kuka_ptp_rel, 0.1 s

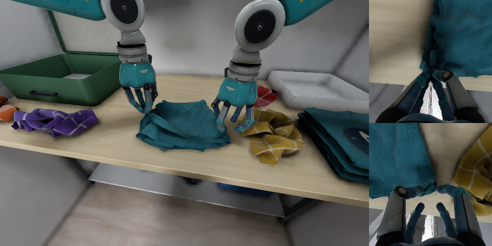R joints 94 33 -113 95 -84 51 31, 436 -119 865, 0 0 -100, -71 -70 0, 41, tips 0 -27 123, 27 0 123, 0 27 123, -27 0 123. L joints 77 34 -84 86 -97 76 18, 476 111 889, 0 1 -100, 65 -76 -1, 0, tips 0 8 124, 7 0 128, 0 -6 125, -6 0 124. Torso joints 494. Base. Head 0 40. Camera 162 0 1097, 77 0 -64, 0 -100 0

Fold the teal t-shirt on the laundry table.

R: PTP_REL {A1 -0.18, A2 -0.21, A3 -0.05, A4 -0.21, A5 -0.11, A6 -0.10, A7 0.05}
L: GRIP(0.0)
